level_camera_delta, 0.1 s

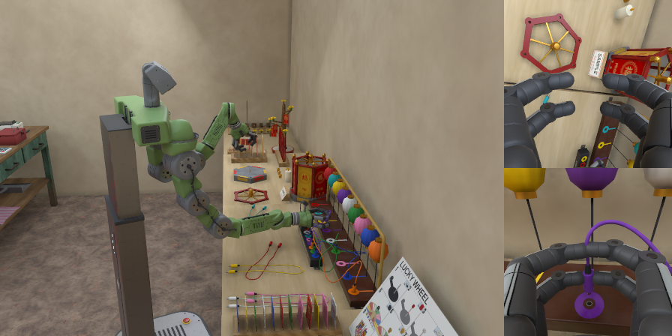R 352 926 1860, 99 4 15, 15 0 -99, 0, tips 17 -5 128, 18 4 129, -18 11 128, -18 -11 129. L -25 721 2291, 38 86 35, 84 -48 26, 28, tips 18 22 131, 18 -22 131, -18 -22 131, -18 22 131. Base. Camera 1019, 0 34 94, 100 0 0

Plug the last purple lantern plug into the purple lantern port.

R500514500501500501500t501519484i500471473m500469475r500532474 L500500500500500500501t500500500i500500500m500500500r500500500 B500500500
